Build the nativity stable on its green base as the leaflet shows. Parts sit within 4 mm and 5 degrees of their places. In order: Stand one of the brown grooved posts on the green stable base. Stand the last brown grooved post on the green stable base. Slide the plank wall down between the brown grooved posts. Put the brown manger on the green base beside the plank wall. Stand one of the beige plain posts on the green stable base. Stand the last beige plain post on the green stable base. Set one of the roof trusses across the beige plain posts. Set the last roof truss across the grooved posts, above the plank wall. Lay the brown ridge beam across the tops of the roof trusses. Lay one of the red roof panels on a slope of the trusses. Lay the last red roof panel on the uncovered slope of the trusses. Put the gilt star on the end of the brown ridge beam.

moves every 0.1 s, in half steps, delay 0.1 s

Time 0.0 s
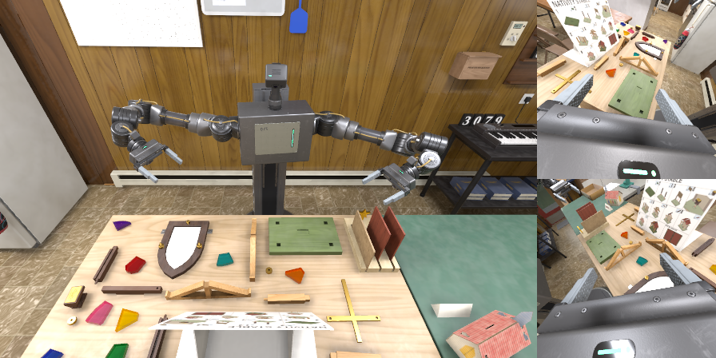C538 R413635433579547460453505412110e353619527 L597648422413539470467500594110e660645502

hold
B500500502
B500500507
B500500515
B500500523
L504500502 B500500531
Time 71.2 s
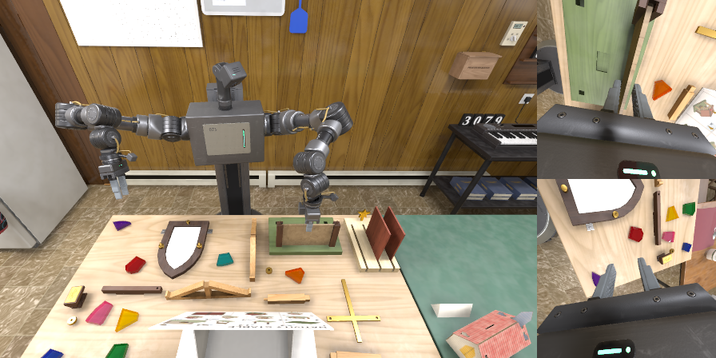C538 R365660426514591461507460408039e306607484 L541687414501600500502500400021e564599469

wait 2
L500482500
L500464500
L500444503
L501436507498500501500
L509434519493500501500
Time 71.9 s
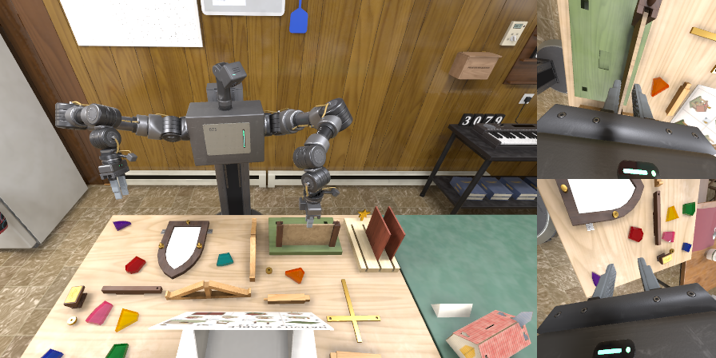C538 R365660426514591461507460408039e306607484 L541678414500600500502500400021e563594471

L520442535487500501500
L536452562480500502500
L547458584473500503500e601486618
L556462600470500502500e612500639
L557464607470500502500e605518647
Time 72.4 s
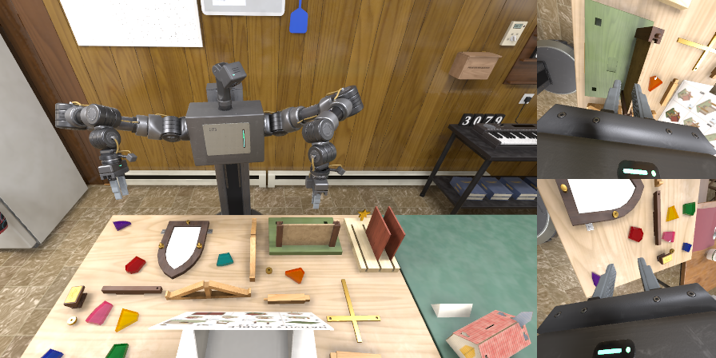C538 R365660426514591462507460408039e306607484 L550666430499598481502481402021e583589495

L558466609470500502500e601540654
L556468603470502502500e589558653
L543476579476502503500e565558619
L528486550484500500500
L513494523493500501500
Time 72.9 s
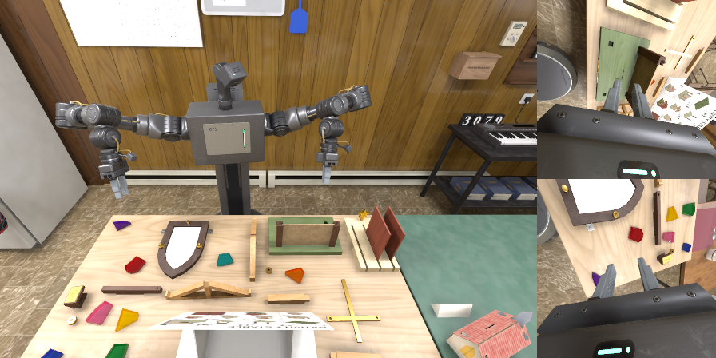C538 R365659426514591461507460409039e306607484 L561660452497591459502459409021e602601526

hold
hold
hold
R501498502
hold
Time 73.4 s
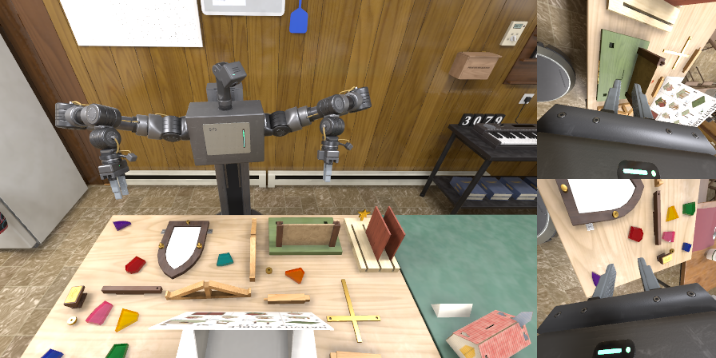C538 R365660426514591461507460408039e306607484 L562659452497591459502459409021e602602527

B500500501
B500500507
B500500518
B500500533
R504498499 L504500502 B500500546
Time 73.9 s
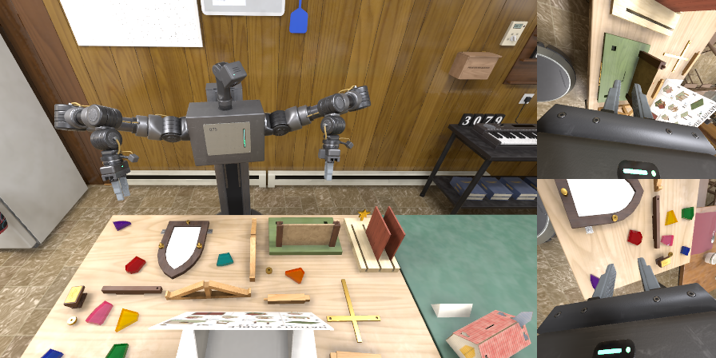C538 R370660422516591462511460409039e309607478 L566659458499591459506459409021e603602534

L504500502500498500500 B500500557
B500500566
L501500502 B500500572
R500500500 B500500577
B500500579
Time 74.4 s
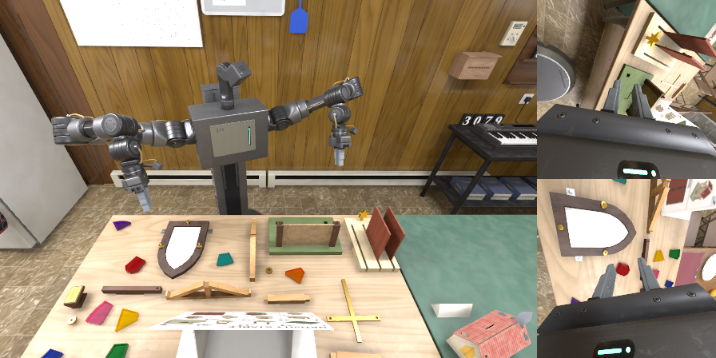C538 R403660407524591467532460414039e330607446 L585659488509591460529459413021e602602572

R503500501 L501500502 B500500579
B500500576
B500500570
B500500562
B500500553
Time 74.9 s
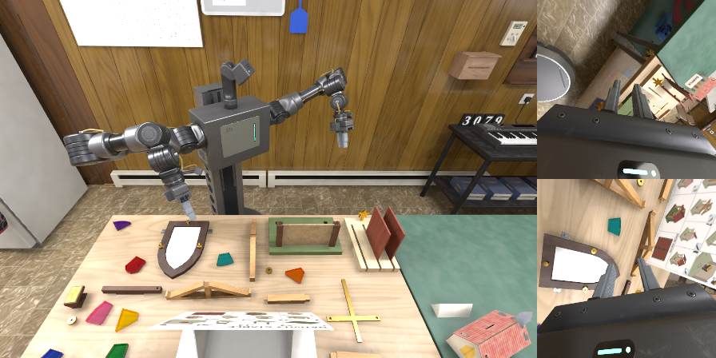C538 R443660400532591474554460426039e361606419 L596659527519591464550459424021e591602611

R498500498 L498500498 B500500542
R496500499 B500500530
L500500496 B500500515
R496500500 L500498496
hold
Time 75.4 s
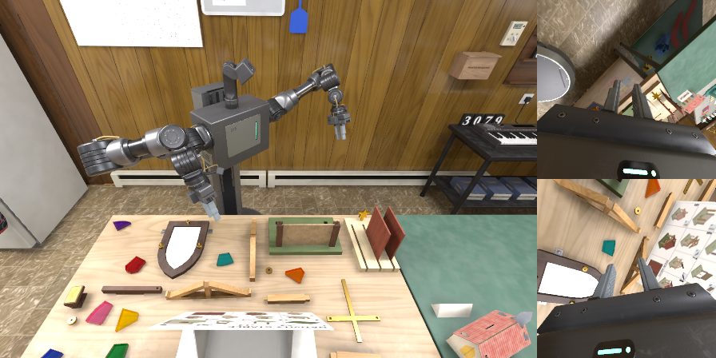C538 R456660400534591477561460431039e373607411 L597659540523591465557459429021e584602624

hold
R500500500 L500500500500502500500
hold
hold
hold
